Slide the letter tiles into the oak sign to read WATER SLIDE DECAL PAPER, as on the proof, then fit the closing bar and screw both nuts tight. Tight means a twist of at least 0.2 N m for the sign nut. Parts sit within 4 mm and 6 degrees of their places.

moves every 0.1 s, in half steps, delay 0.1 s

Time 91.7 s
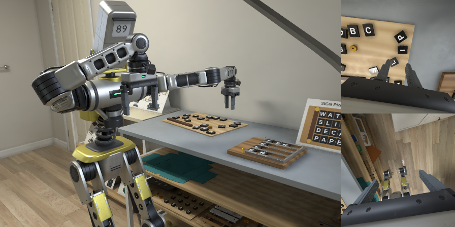C514 R471556486500600500429500430110e411530459 L584601669500600500549500413040e548544607

hold
hold
Le501524496
Le503550497
Re498496499 Le502556501
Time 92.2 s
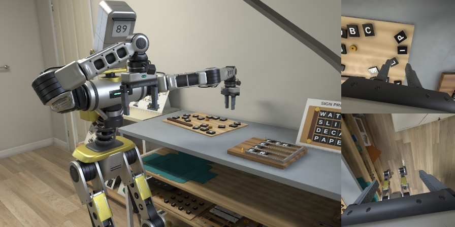C514 R471556486500600500429500430110e411530459 L584601669500600500550500413040e548546607

Le498554506
Le497552510
Le496548513
Le493546515
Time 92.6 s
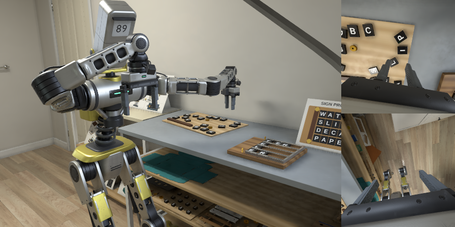C514 R471556486500600500428500430110e411530459 L584601669500600500550500413040e548558608

Le491548520
Le492538518
hold
hold
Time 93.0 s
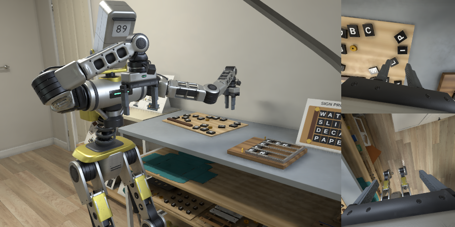C514 R471556486500600500429500430110e411530459 L584601669500600500549500413040e546567611

L498500499
L492502506501496498500
L481504513500488500500e501494496
L455508530500470500500e505478491
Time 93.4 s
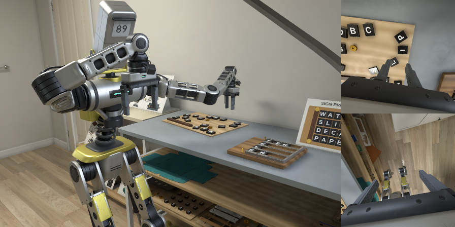C514 R471556486500600500429500430110e411530459 L583601670500600500551500414040e546567611

L426512548500454500500e507468498
L405516562500442500500e506460508
L394520569500436500500e503466524
L389522569499434502500
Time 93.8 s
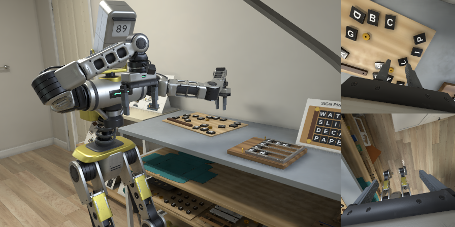C514 R471556486500600500429500430110e411530459 L566604680501600500578499438040e547560613

L389520571501432503500
L391520572501432503500
L391520570500434500500
L394524567500436500500
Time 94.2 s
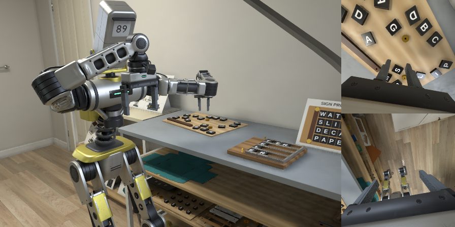C514 R471556486500600500429500430110e411530459 L543609696500600500599500483040e545560626

L404530564501442503500
L430544547501456503500
L457556528500472500500
L481548513500488500500
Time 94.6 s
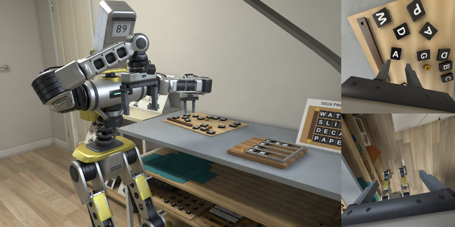C514 R471556486500600500429500430110e411530459 L526615707500600500598500519040e541559636

L492528504
L500512500
hold
hold
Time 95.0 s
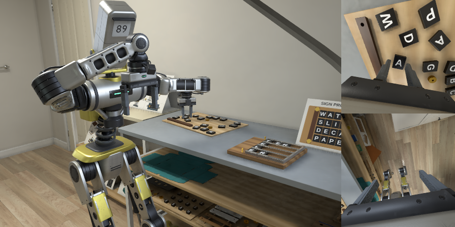C514 R471556486500600500429500430110e411530459 L523623708500600499597500525040e540559639

hold
L503510499
L503520499
L503524499
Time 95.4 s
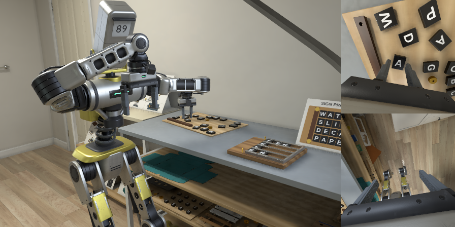C514 R471556486500600500429500430110e411530459 L524624708500600499597500524040e540559639

L502522501
hold
L500504500
hold
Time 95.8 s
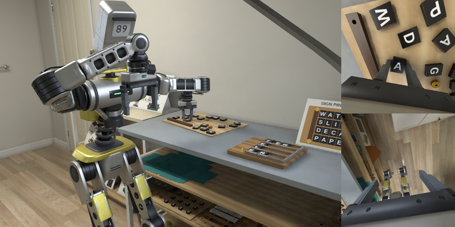C514 R471556486500600500429500430110e411530459 L524628708500600499597500524040e540559639

hold
L500500500500500500485
hold
hold
hold
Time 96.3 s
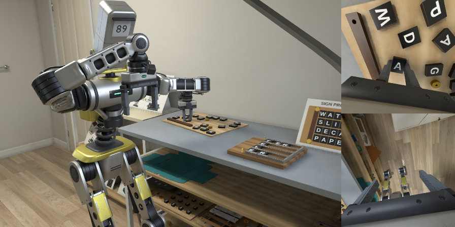C514 R471556486500600500429500430110e411530459 L524628708500600499597500524033e540559639

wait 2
L500494500
L500482500
L500460500
L500432500
L504430495500502500500
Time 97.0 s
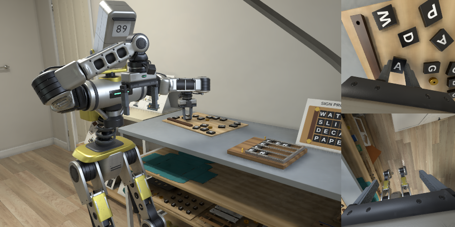C514 R471556486500600500429500430110e411530459 L524621708500600500597500524033e540559638

L509450484500504500500
L524474464500508500500
L546490435500516500500
L562500411500524500500
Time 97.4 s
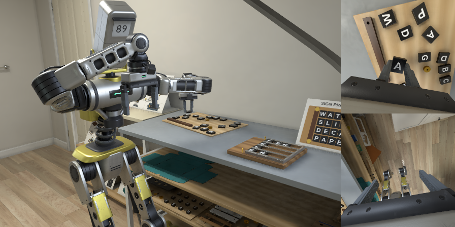C514 R471556486500600500429500430110e411530459 L526612704500600500598500521033e542559634

L570502399500526500500
L574500394498526499500
L575500392498528499500
L575500392500528500500
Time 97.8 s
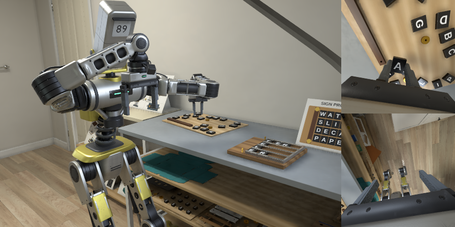C514 R471556486500600500429500430110e411530459 L543612681500600500600500500033e548562606

L575500392500528500500
L574500394500528500500
L574500394497528501500
L575500392498528499500
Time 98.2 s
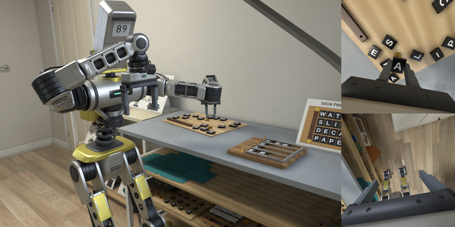C514 R471556486500600500429500430110e411530459 L559612657500600501598500479033e544562584

L575500392498528499500
L575500392500526500500
L574500394500526500500
L574500394500528500500
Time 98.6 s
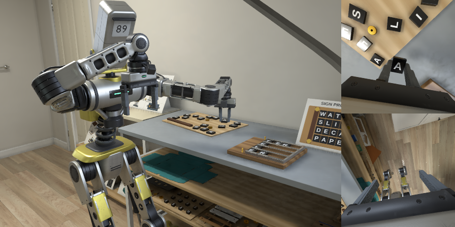C514 R471556486500600500429500430110e411530459 L573612637500600500593500462033e540562573

L577500392498528499500
L577500392498528499500
L574500394499528497500
L571506397501526498500
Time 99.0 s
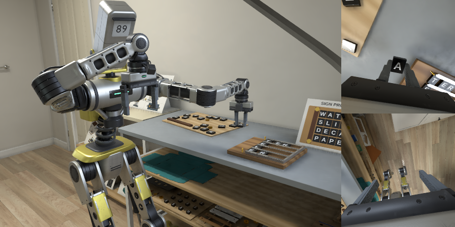C514 R471556486500600500429500430110e411530459 L591612611499600500581501441033e535561565

L566516406501524498500e503494503
L550528430498518499500
L530532459498510499500
L514528483498506499500
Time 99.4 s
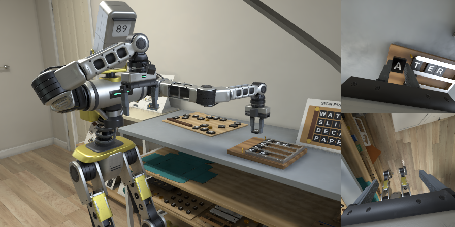C514 R471556486500600500429500430110e411530459 L603615594500600501571501430033e536560566

L506514496
hold
hold
hold
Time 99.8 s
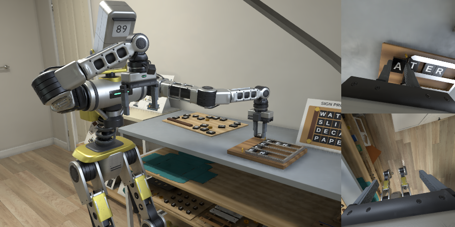C514 R471556486500600500429500430110e411530459 L605619591500600500570500428033e537562567

hold
L497506501
L497516501
L498526499
L500528500
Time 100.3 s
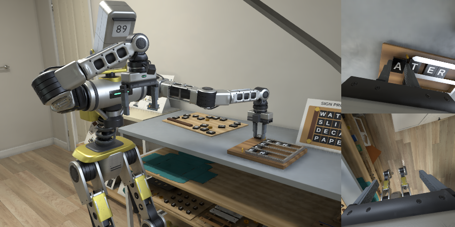C514 R471556486500600500429500430110e411530459 L604621591500600500570500428033e536563567

L501520498
L504508495
L510504489
L518504483
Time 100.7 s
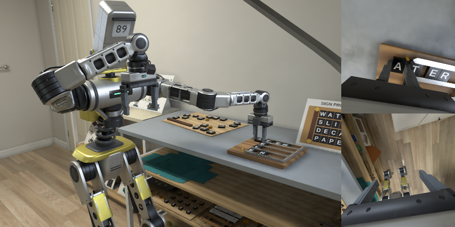C514 R471556486500600500429500430110e411530459 L605624590500600500570500428033e537565569

L524504476
L526504471
L526504473
L523504476
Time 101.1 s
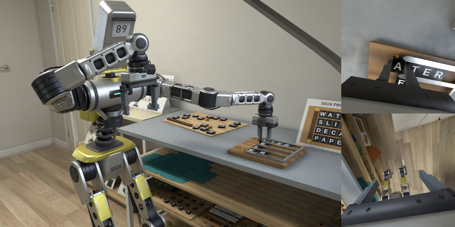C514 R471556486500600500429500430110e411530459 L610624585500600500570500428033e539564573

L516504484
L509504490
hold
L503504497
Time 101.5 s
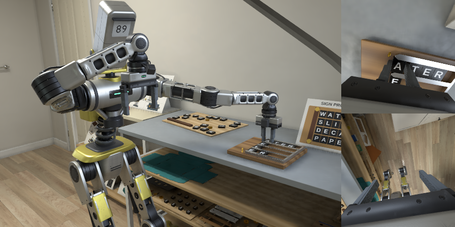C514 R471556486500600500429500430110e411530459 L612624583500600500570500428033e541563576

hold
hold
L500500500
hold
hold
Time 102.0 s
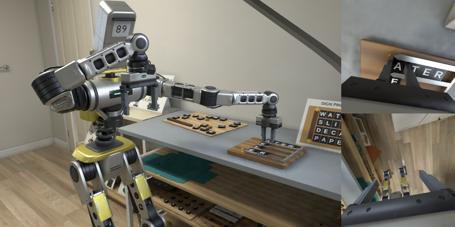C514 R471556486500600500429500430110e411530459 L612624583500600500570500428033e541563576

hold
L500502500500500500514
L500502500500500500507
hold
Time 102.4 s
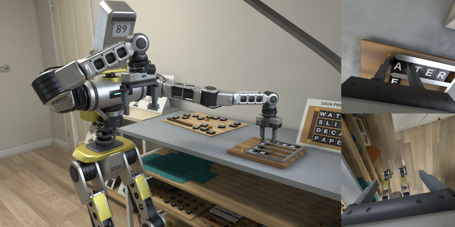C514 R471556486500600500429500430110e411530459 L612624583500600500570500428040e541564576

hold
hold
L502490501
L503474499
L500454500500498500500
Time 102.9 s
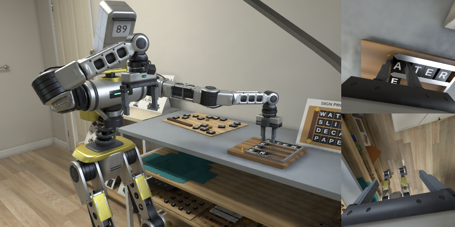C514 R471556486500600500429500430110e411530459 L612623583500600500570500428040e541563576

L499438504500496500500
L496446524500484500500
L490474551497466501500
L484494583495446503500
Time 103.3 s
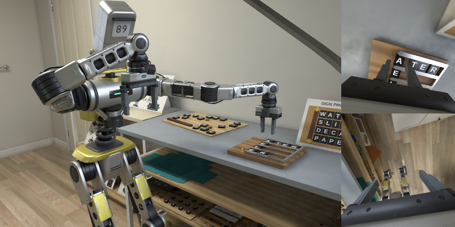C514 R471556486500600500429500430110e411530459 L612612586500600499576500435040e541558574

L482500610494430504500
L479500625492420504500e516494541
L478500627492418504500e518490550
L478498627491418501500
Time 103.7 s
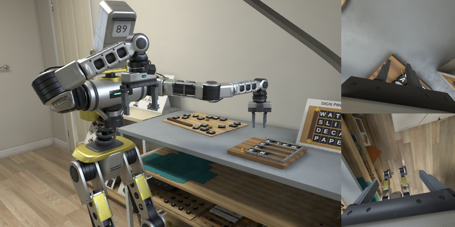C514 R471556486500600500429500430110e411530459 L608612610499600494598500482040e543558580

L480498628492418499500
L480500628492416498500
L480500628494418498500
L481500630495418496500
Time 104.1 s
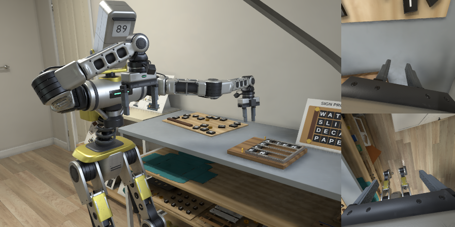C514 R471556486500600500429500430110e411530459 L603612641506599489587500550040e548557597

L483500631494418494500
L482502629496420492500e500490578
L482506622496422492500
L487522599497436495500
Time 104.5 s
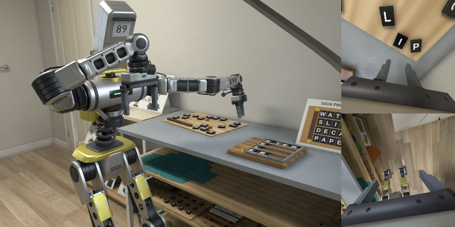C514 R471556486500600500429500430110e411530459 L599612669517598492543500590040e548555615

L491544568499458496500
L497546535501478498500
L498534512
L499518502
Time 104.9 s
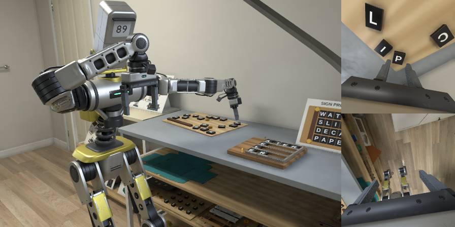C514 R471556486500600500429500430110e411530459 L598620678520598495523500597040e546559622

L500506500501500498500
hold
L500500500500500500500
hold
hold
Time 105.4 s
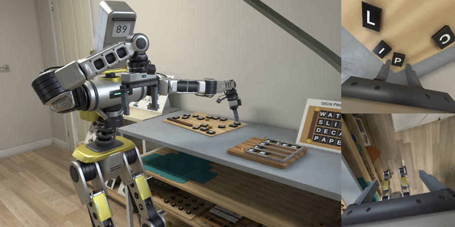C514 R471556486500600500429500430110e411530459 L598622679521598495523500597040e546560622

L501506498
L501518496
L501526496500502500500
L501526498
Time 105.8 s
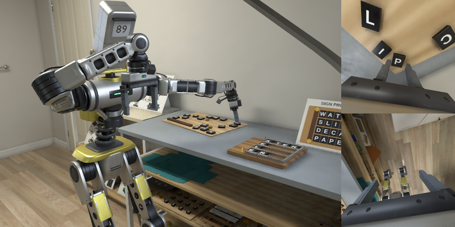C514 R471556486500600500429500430110e411530459 L598624678520598495523500597040e546561622

L500518500
L500508500
hold
hold
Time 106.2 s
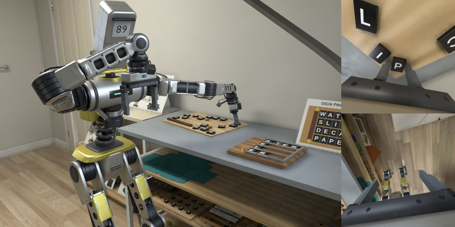C514 R471556486500600500429500430110e411530459 L598627678520598495524500597040e546562622

L500500500500500500485
hold
hold
hold
